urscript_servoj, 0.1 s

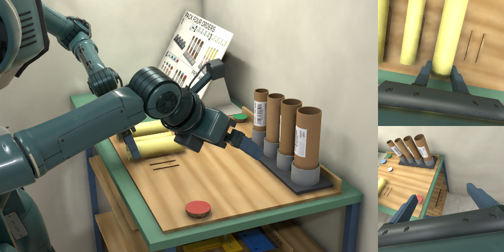R joints -3 66 7 117 -99 54 -15, 474 -328 262, 64 44 -64, 57 -82 1, 110. L joints 43 48 -88 124 27 -80 -88, 336 169 33, 31 4 -95, 17 -99 1, 40. Torso joints 480. Base. Camera 265 -1173 656, 15 91 -38, 98 -17 -3
servoj([-0.0545, 1.1564, 0.1195, 2.0419, -1.7221, 0.9433, -0.2582]) # right
rq_move(0) # right
servoj([0.7508, 0.8381, -1.5370, 2.1609, 0.4679, -1.3995, -1.5351]) # left
rq_move(161) # left
set_torso([0.480])
set_base([0.000, 0.000, 0.0000])

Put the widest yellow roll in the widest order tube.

servoj([-0.0558, 1.1562, 0.1207, 2.0417, -1.7216, 0.9432, -0.2590]) # right
servoj([0.7656, 0.8407, -1.5162, 2.1955, 0.4851, -1.4385, -1.5097]) # left
rq_move(171) # left
